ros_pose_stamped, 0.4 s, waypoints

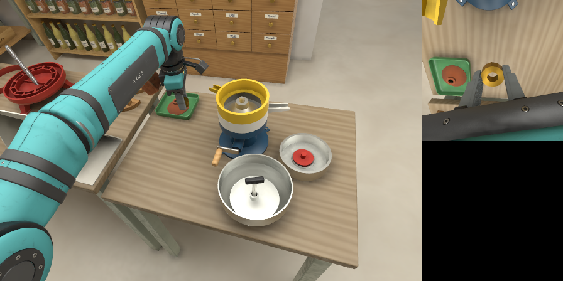R 838 -84 180, 0 0 -100, -99 -16 0, 33. Camera 274 -343 721, 60 20 -78, 18 -98 -12
pose: {position: {x: 0.8380, y: -0.0838, z: 0.1802}, orientation: {x: -0.760, y: 0.650, z: 0.000, w: 0.001}}
gripper: {position: 0.0327}

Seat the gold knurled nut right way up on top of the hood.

pose: {position: {x: 0.8410, y: -0.1947, z: 0.2532}, orientation: {x: -0.867, y: 0.498, z: -0.001, w: 0.000}}
gripper: {position: 0.0228}
